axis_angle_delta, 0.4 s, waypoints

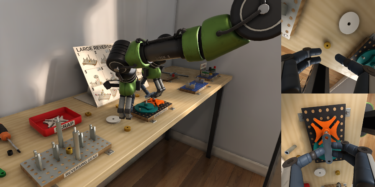R 423 -2 868, -4 0 -100, -100 0 4, 13, tips 0 -16 129, 12 15 130, -12 15 130. L 387 191 861, -1 -1 -100, 46 -89 1, 31, tips 0 25 130, 12 -23 130, -12 -24 131. Base. Camera -21 654 1177, 57 -74 -35, -79 -62 2

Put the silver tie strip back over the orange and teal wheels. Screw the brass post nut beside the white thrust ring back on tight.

right position: 0.0 0.0 -0.6; rotation: 0.72 -0.43 0.55 0.5; gripper: 0.0; thumb: 0.0 0.5 -0.3; index: 0.0 -0.5 -0.2; middle: 0.0 -0.4 -0.2
left position: -0.1 0.5 -4.2; rotation: 0.27 0.04 0.96 2.1; gripper: 3.1; thumb: 0.0 0.0 0.0; index: 0.0 0.0 0.0; middle: 0.0 0.0 0.0
base: 0.0 0.0 0.0
